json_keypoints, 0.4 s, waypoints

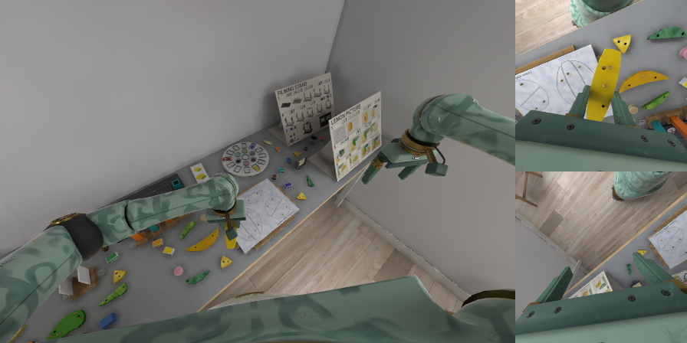R 372 -431 263, 0 0 -100, 0 100 0, 110. L 360 47 102, -1 0 -100, 5 100 0, 39. Base. Head -8 50. Camera 113 -11 667, 64 -9 -77, -14 -99 0
{"right": {"points": [372.5, -431.2, 383.2, 372.5, -496.2, 263.2, 372.3, -366.2, 263.2]}, "left": {"points": [360.5, 46.9, 222.4, 361.3, 76.0, 102.3, 358.3, 17.3, 102.4]}, "base": [0.0, 0.0, 0.000], "head": [-0.141, 0.874]}

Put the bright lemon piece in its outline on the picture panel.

{"right": {"points": [372.2, -431.3, 383.5, 372.2, -496.4, 263.6, 372.1, -366.4, 263.4]}, "left": {"points": [384.6, 6.0, 195.9, 376.2, 27.1, 75.8, 392.8, -15.9, 76.0]}, "base": [0.2, -0.1, 0.000]}
